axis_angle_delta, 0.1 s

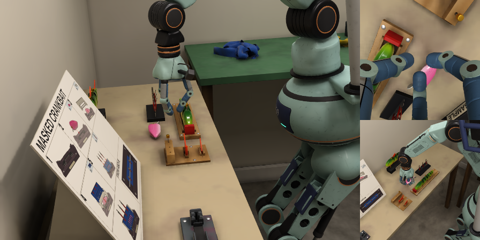R 425 202 940, 0 0 -100, 100 1 0, 18, tips 0 -17 146, 15 9 146, -15 8 146. Base. Camera 478 1419 1398, -5 -93 -38, -100 8 -6

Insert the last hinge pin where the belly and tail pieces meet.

position: 1.4 4.7 -1.3; rotation: 0.87 -0.48 0.05 0.3; gripper: 1.8; thumb: 0.0 0.0 0.0; index: 0.1 0.0 0.0; middle: 0.0 0.0 0.0
base: 0.0 0.0 0.0
